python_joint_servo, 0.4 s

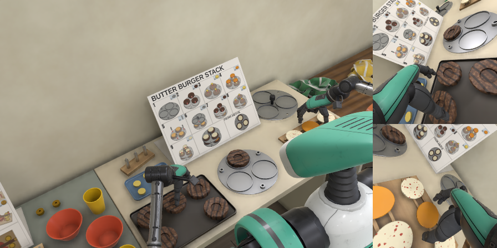R joints 100 82 -93 98 103 -52 -23, 528 -373 46, 0 -1 -100, 82 57 -1, 80, tips 15 -1 124, 24 94 126, 6 94 125, -10 40 66, -22 39 60. L joints 35 55 -14 115 74 -80 -11, 494 236 58, 1 -1 -100, -72 70 -1, 95, tips 15 8 124, 24 -102 125, 6 -101 125, -10 -40 66, -22 -39 60. Torso joints 206. Base. Camera -290 501 1038, 71 -29 -64, -46 -88 -11
right.servo_j([1.745, 1.434, -1.626, 1.717, 1.797, -0.915, -0.408])
right.gripper.move(0.080)
right.move_thumb(0.015, -0.001, 0.124)
right.move_index(0.024, 0.094, 0.126)
right.move_middle(0.006, 0.094, 0.125)
right.move_ring(-0.010, 0.040, 0.066)
right.move_little(-0.022, 0.039, 0.060)
left.servo_j([0.619, 0.957, -0.238, 2.015, 1.284, -1.388, -0.196])
left.gripper.move(0.095)
left.move_thumb(0.015, 0.008, 0.124)
left.move_index(0.024, -0.102, 0.125)
left.move_middle(0.006, -0.101, 0.125)
left.move_ring(-0.010, -0.040, 0.066)
left.move_little(-0.022, -0.039, 0.060)
torso.move(0.206)
base.move(0.000, 0.000, 0.000)

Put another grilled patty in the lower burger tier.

right.servo_j([1.746, 1.434, -1.626, 1.718, 1.796, -0.915, -0.408])
right.move_thumb(0.015, 0.000, 0.124)
right.move_index(0.023, 0.095, 0.126)
right.move_ring(-0.010, 0.041, 0.066)
right.move_little(-0.021, 0.039, 0.060)
left.servo_j([0.511, 1.021, -0.152, 1.993, 1.348, -1.350, -0.289])
left.gripper.move(0.094)
left.move_middle(0.006, -0.102, 0.125)
left.move_little(-0.021, -0.039, 0.060)
